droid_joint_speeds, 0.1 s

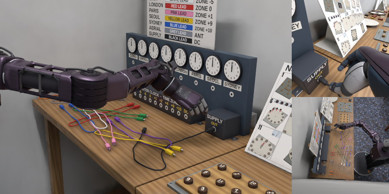R joints 76 66 -77 84 37 -69 123, 598 -474 105, 60 5 -80, 10 -100 1, 16, tips 12 19 105, 13 60 105, 6 36 61, -8 35 53, -18 33 47. Torso joints 566. Base. Camera -226 -1155 492, 63 72 -31, 75 -66 0

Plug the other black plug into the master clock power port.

[-0.01, 0.03, 0.01, 0.04, 0.00, 0.02, -0.01, 0.80, 0.000, 0.000, 0.000, 0.000, 0.000, 0.000, 0.000, 0.000, 0.000, 0.000, 0.000, 0.000, 0.000, 0.000, 0.000, 0.000, 0.000, 0.000, 0.00]
